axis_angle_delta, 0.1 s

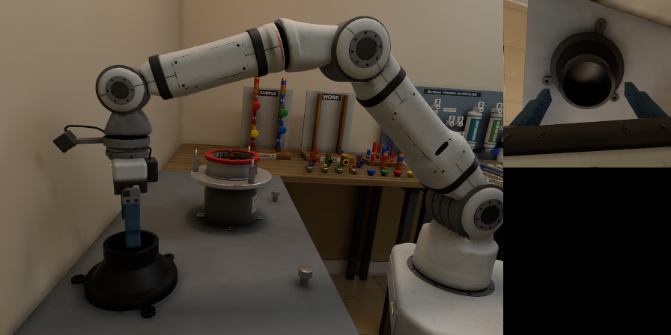R 624 333 931, -1 0 -100, 69 -72 -1, 104. Camera 268 748 1175, 32 -91 -25, -94 -34 6

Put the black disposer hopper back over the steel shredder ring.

position: 0.0 -0.1 -1.1
